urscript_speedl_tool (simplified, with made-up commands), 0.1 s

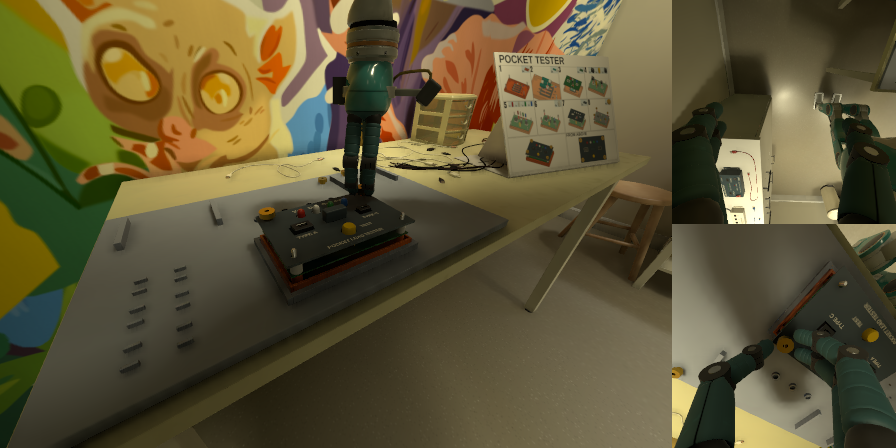R 41 128 339, -1 100 -3, -24 -3 -97, 22, tips 0 -20 146, 12 19 146, -12 19 146. L -557 -180 -146, 0 100 0, 86 0 52, 126, tips 0 75 145, 12 -74 147, -12 -74 147. Base. Head -31 31. Camera 206, 0 51 86, 100 0 0

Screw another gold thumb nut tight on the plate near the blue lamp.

right: speedl(in_tool([-0.008, 0.007, 0.000, 0.00, 0.05, -2.25]), a=5)
right: rq_move(211)
right: set_thumb([0.000, 0.000, 0.000])
right: set_index([0.000, 0.000, 0.000])
right: set_middle([0.000, 0.000, 0.000])
left: speedl(in_tool([0.000, 0.000, 0.000, 0.00, 0.00, 0.00]), a=5)
left: rq_move(0)
left: set_thumb([0.000, 0.000, 0.000])
left: set_index([0.000, 0.000, 0.000])
left: set_middle([0.000, 0.000, 0.000])
set_base([0.000, 0.000, 0.00])
set_head([0.00, 0.00])
